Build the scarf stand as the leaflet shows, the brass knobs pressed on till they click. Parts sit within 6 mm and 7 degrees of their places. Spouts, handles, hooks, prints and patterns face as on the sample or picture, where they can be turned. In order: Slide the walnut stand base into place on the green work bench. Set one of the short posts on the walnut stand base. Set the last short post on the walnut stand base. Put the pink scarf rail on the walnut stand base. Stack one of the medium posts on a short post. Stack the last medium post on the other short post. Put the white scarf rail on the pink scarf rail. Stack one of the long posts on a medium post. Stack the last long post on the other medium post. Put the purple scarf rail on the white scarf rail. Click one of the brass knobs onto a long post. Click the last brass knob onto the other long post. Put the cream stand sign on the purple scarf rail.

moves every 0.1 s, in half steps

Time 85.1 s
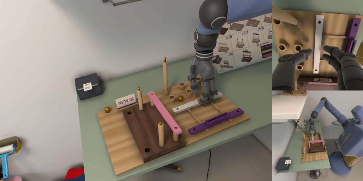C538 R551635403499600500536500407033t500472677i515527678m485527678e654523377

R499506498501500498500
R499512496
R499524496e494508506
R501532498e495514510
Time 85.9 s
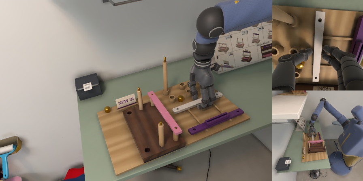C538 R551643403501600501536500407033t500472677i515527678m485527678e652526379

R499498498
hold
Rt500504500i500495500m500496500
Rt500505500m500495500
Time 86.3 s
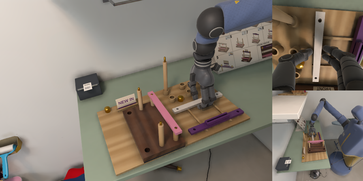C538 R551644403501600501536500407029t500474677i515525678m485525678e652526379

Rt500505500i500495500m500495500
Rt500505500i500495500m500495500
Rt500505500i500495500m500495500
Rt500501500i500499500m500499500
Rt500506498i500496498m500496498
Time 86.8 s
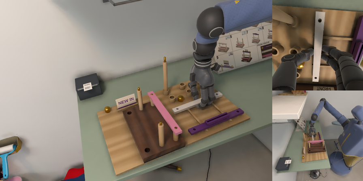C538 R551643403501600501536500407021t500477677i515521679m485521679e652526379

Rt500511495i500492496m500492496
R499496498t500515494i500488496m500488496
R499488496m500489496
R497478497500498500500
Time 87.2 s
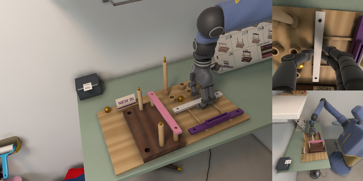C538 R551643403501600501536500407019t500479676i515520678m485520678e653526379

R495468497500496500500i500489496
R493460496498492501500
R487460491499484502500
R481464487499474502500e495482489
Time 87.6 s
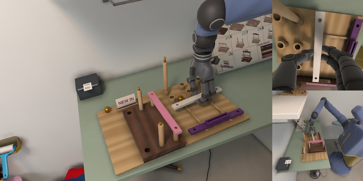C538 R550635403500600500543500410019t500479676i515520678m485520678e653522377

R476466482497468503500e491480490
R471464482495466504500e491484492
R471466482495466504500e489486493
R471466482497464505500
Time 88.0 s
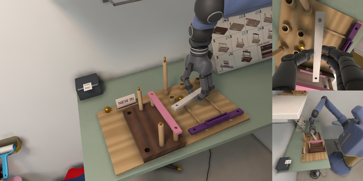C538 R544629399498600497564499423019t500479676i515520678m485520678e650518374

R467464481499464504500
R464466479499464502500
R462470478498464501500
R459472475498464501500
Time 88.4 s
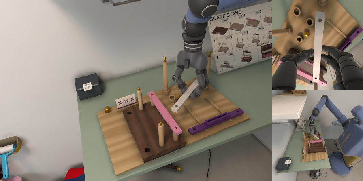C538 R537622395497600495583500444019t500479676i515520678m485520678e644513373

R455472474501464502500e462474491
R452472473502464501500
R452472473502464499500
R452474473502464499500
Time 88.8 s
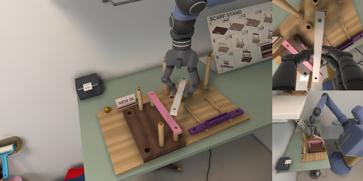C538 R527616389499600495595500470019t500479676i515520678m485520678e634506370

R452474473504464501500
R451474471504464501500
R451474471502464499500
R452476473502464499500
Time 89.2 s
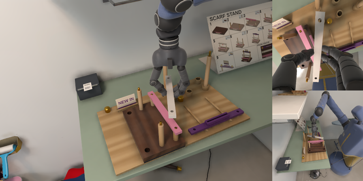C538 R516611384500600498600500497019t500479676i515520678m485520678e624501367

R450476473502464499500e452474481
R452476473502466499500
R457480475502470501500
R464484479502474501500
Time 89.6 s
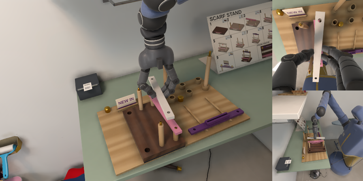C538 R506606378501600500597499523019t500479676i515520678m485520678e614495363

R472488483502478499500
R474494485502482499500
R484504490500490500500
R494510495
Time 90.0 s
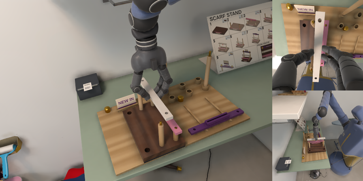C538 R501606376501600501594498535019t500479676i515520678m485520678e609494361

hold
hold
hold
R489500493502500499500
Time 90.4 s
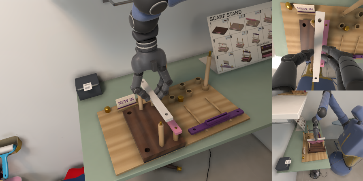C538 R501607376501600500594499535019t500479676i515520678m485520678e608494362

R480502489504500499500
R476504489503500497500
R478506490503500497500
R486510494
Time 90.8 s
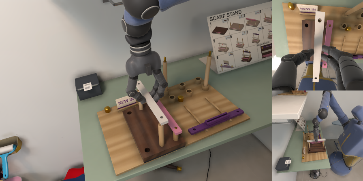C538 R497608374503600503593496535019t500479676i515520678m485520678e602494361

R495512497502500499500
R499512498
R497514497
R495514497e495506506
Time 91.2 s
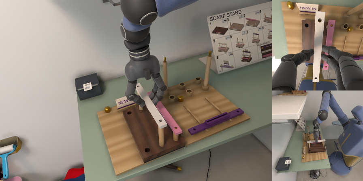C538 R496611374503600503593496535019t500479676i515520678m485520678e601495362

R497512497
R496506495
hold
hold
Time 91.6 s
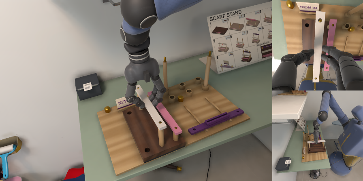C538 R496613374503600504593496535019t500479676i515520678m485520678e600495362

hold
R499502498t500507497i500494498m500494498
Rt500499500i500499500m500499500
R499500498t500499500i500501500m500501500
Rt500498500i500503500m500503500
R499492496t500497500i500504500m500504500
R499482496
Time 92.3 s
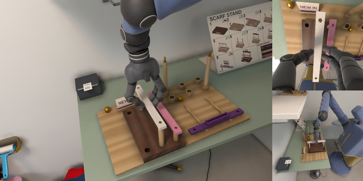C538 R496612374503600503593496535026t500476676i515524678m485524678e601495362

R499468498t500498500
R499462498t500498500i500501500m500501500
R502468501i500501500m500501500
R510480505500502500500
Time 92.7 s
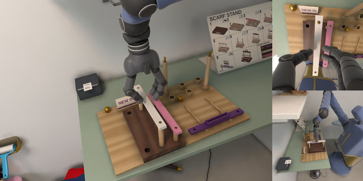C538 R497605374503600504594496535029t500473676i515525678m485525678e602493359

R524490516500504500500
R539496526501508502500
R557502535501510502500
R572506543501510502500e565508507
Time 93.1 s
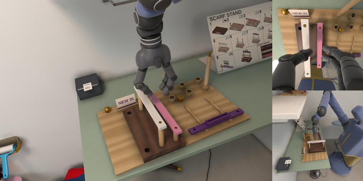C538 R507606381502600503596497529030t500473676i515526678m485526678e611494361

R577510548502512499500
R580512549502514499500
R582516550502514501500
R583516552502514501500
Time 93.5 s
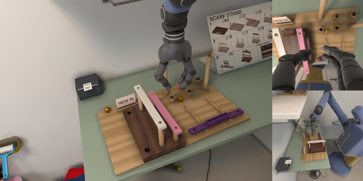C538 R526609393501600504598499519030t500473676i515526678m485526678e628497362

R583516554502514499500e566520505
R580516551502514499500e563518502
R580514551502514499500e565520501
R583514552502514499500e563522502
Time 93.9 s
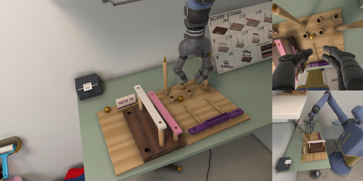C538 R544613405500600505600499509030t500473676i515526678m485526678e643501363

R580516551502514499500e561524500
R573514547502512501500e556524500
R562510540502510499500e546520499
R549506531502508499500e533516498
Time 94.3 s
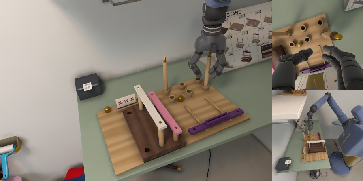C538 R560616415500600505600500500030t500473676i515526678m485526678e655506362

R531504520502506499500e521512500
R517502509502504499500
R507500504
hold
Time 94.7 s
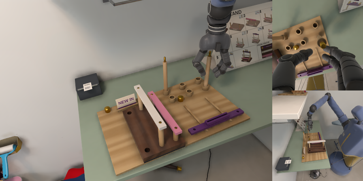C538 R564617418500600506600500498030t500473676i515526678m485526678e659507362

hold
hold
R499496502t500501500i500498500m500499500
R501496510t500505499i500495499m500496499
R502496520501500498500t500501500i500498500m500498500
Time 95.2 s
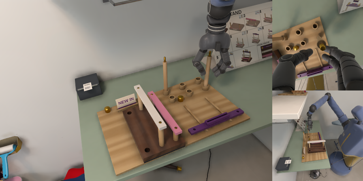C538 R564617419500600506600500498027t500474676i515524678m485525678e659507362

R500496529t500506499i500495499m500495499
R498494534t500499501i500501501m500501501
R499494532t500498501
R499496523
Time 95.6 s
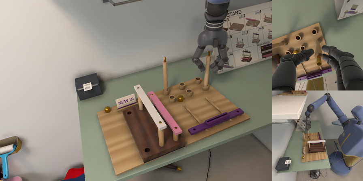C538 R564616426501600506600499498024t500476676i515523678m485523678e655508364

R498496515i500501500m500501500
hold
hold
hold
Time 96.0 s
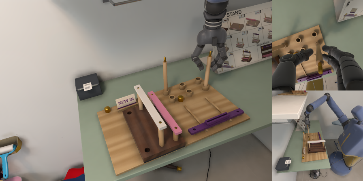C538 R564616428501600506600499498026t500475677i515523678m485524678e655508365

Rt500502500i500498500m500498500
Rt500505500i500494500m500495500
Rt500505500m500495500
Rt500505500i500494500m500495500
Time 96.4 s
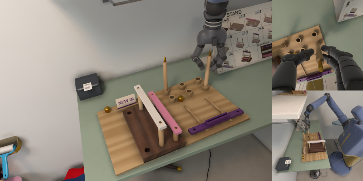C538 R564616428501600506600499498018t500479677i515519678m485520678e655508365

Rt500505500i500494500m500495500
Rt500505500i500494500m500495500
Rt500505500i500494500m500495500
Rt500505500i500494500m500495500
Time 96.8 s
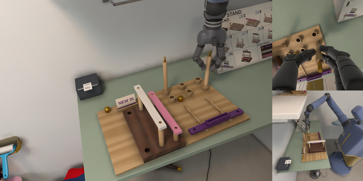C538 R564616428501600506600499498008t500484677i515513679m485515678e655508365

Rt500501499i500498499m500499499
Rt500503498i500497498m500498499
Rt500506497i500495497m500496498
Rt500509497i500493497m500494498
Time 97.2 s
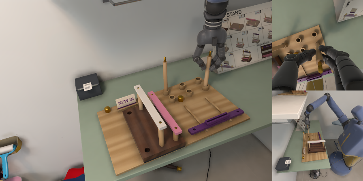C538 R564616428501600506600499498006t500484676i515512678m485514678e655508365

Rt500508497
R499490498
R499482498t500505498i500496498m500495498
R497468497i500497499e497486490
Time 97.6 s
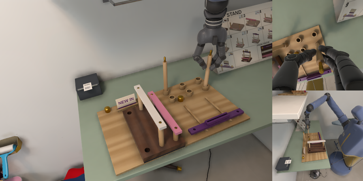C538 R564615428501600506600499498004t500486676i515511678m485514678e655507364

R497456497t500504498e493482485
R496458495e497486489
R494472494500502500500e498492494
R480482489504506501500
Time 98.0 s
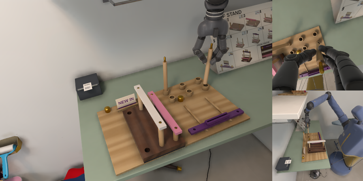C538 R564607428501600507600500497005t500485676i515511678m485514678e654503361

R463488482507510504500
R444488473510514505500
R427488466510520505500
R413488462508524506500e459494510
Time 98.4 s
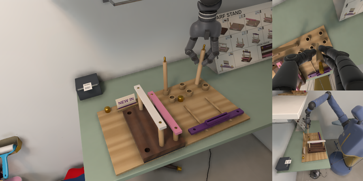C538 R552605423498599513599503486005t500485676i515511678m485514678e650502362

R407488461504526507500e449494511
R402486461502526508500t500505498e442496515
R402486465502528508500t500506498i500496498m500495498e436496517
R399486470502528508500t500507498i500495498m500494498e430498517
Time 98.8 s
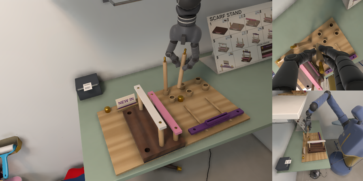C538 R531602415497599517594509466005t500485676i515511678m485514678e636500364

R398488473502528508500e426500516
R396488475500530508500e419502514
R397488479500530506500t500507497
R397490479500530506500
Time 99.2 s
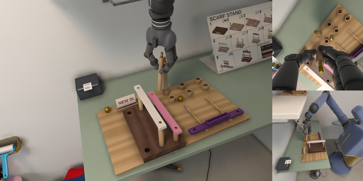C538 R509600410496598518583514446004t500486676i515511678m485514678e617499366

R397490479500530506500e408500501
R403492475497530505500e406484480
R410494473497528505500e411490483
R423500467497526503500e424506496
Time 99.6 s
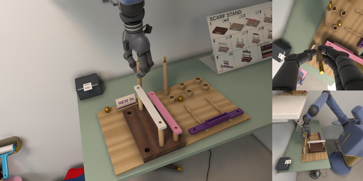C538 R487599405496598517568515428004t500486676i515511678m485514678e597497363

R436508463492526500500e430516504
R451512456489524497500e434504491
R464514450486522494500e437496479
R475514453488518493500e452502487
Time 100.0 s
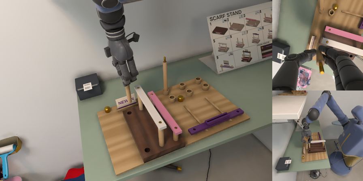C538 R476602396501600509554507416004t500486676i515511678m485514678e582497361

R487514464490514495500
R496516478493508496500t500505498i500497499
R498516492t500504498m500495498
R499510496
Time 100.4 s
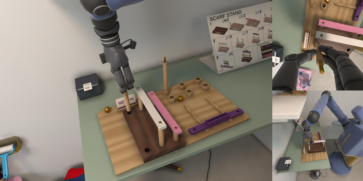C538 R475606391505600504548501412004t500485676i515511678m485514678e578499361

R499502496
hold
hold
R500502500496500499500
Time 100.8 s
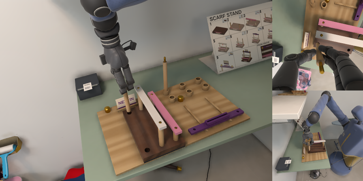C538 R475607391504600504548501412004t500485676i515511678m485514678e578500362

R501504502492500500500
R501508502492500500500
R500508500
R499508498
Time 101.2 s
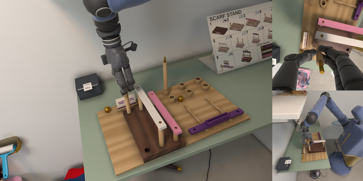C538 R475609392504600498548496412004t500485676i515511678m485514678e578502364

R499508498
R499508498
R499508498
R498508499t500506498m500494498
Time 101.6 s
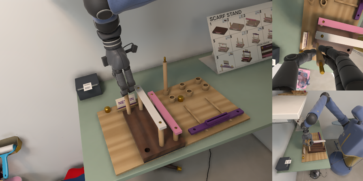C538 R475610392504600499548497412004t500486676i515511678m485514678e578503365

Ri500496499
Rt500507498
Rm500493498
Rt500505498i500497499m500495498
R499502496t500501499i500499499m500498499
Rt500499500i500501500m500501500
Rt500498500i500502500m500502500
R499498498t500497500i500504500m500504500
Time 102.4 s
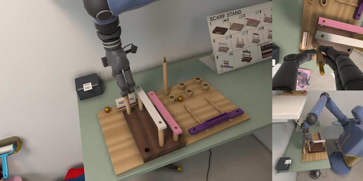C538 R475611392504600499548497412007t500484676i515512678m485515678e578503365

R499490498502500499500t500496500i500504500m500504500
R499478496502500501500i500504500
R499458496505500503500t500499500i500502500
R501442496509500502500i500503500
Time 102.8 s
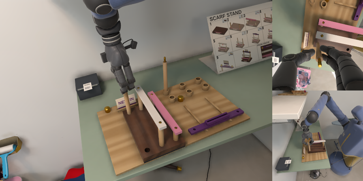C538 R475604392503600501548500412014t500481676i515516678m485519678e579501363

R499436496509500502500t500499500i500503500
R495442497507500502500e499460456
R494458500506500500500e492462454
R494472500506500500500e490474467
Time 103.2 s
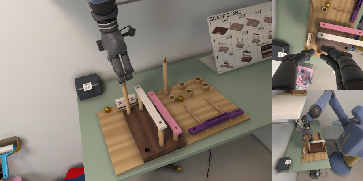C538 R474594392502600507548505412016t500480676i515519678m485519678e579492354

R494488500e493490485
R498496499
hold
hold
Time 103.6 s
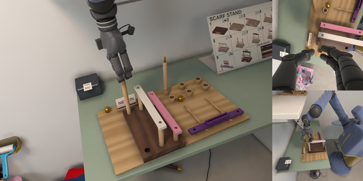C538 R474593392502600508548506412016t500480676i515519678m485519678e579490352

Rt500503500i500497500m500497500
R499500498i500496500m500496500
Rt500504500
Rt500504500i500496500m500496500
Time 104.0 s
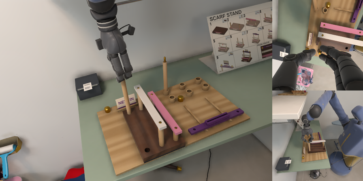C538 R474593392502600508548506412009t500483676i515515678m485515678e579490352

Ri500496500m500496500
Rt500504500i500496500m500496500
R499502496i500496500m500496500
R499508496t500504500i500496500m500496500
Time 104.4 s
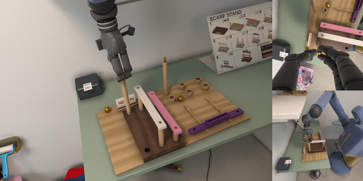C538 R474594392502600508548506412001t500488676i515511678m485511678e579490352

R499514496t500504500i500496500m500496500
R499516496i500497500m500496500
R499520496t500501499i500501500m500501500
R498526499t500504498i500499499m500499499
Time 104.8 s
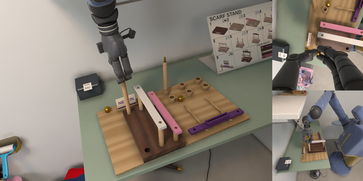C538 R474596392502600508548506412000t500488676i515508677m485507677e579492354

R498530499t500504498
R498530499
R499524498
R499518496
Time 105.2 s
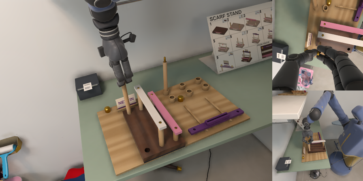C538 R474599392502600508548506412000t500488676i515507676m485507676e579493356

R499512496
R497506497
R498498499
R499492496
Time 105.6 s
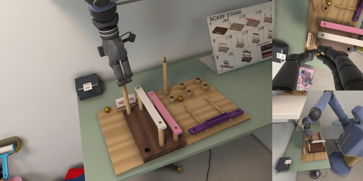C538 R474599392502600508548506412000t500489676i515508677m485508677e579493355

R499492496
Ri500498500m500498500
Rt500503498i500497499m500498499
R499496496t500504498i500496499m500497499
Rt500505498m500497499
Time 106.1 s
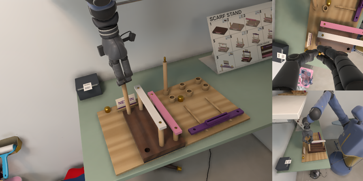C538 R474598392502600508548506412000t500492675i515506677m485506676e579493355

Rt500504499
R499494498t500502500i500500499m500499500
R499486498t500493501i500507501m500507501
R498472499t500485501i500515501m500515501
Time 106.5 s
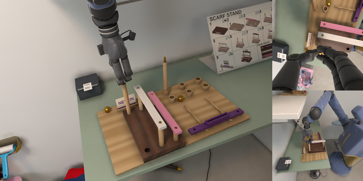C538 R474597392502600508548506412000t500492675i515507677m485507677e579492354

R497460497t500483501i500517501m500517501
R499460496t500488501i500512501
R501468498
R507484504e503492491
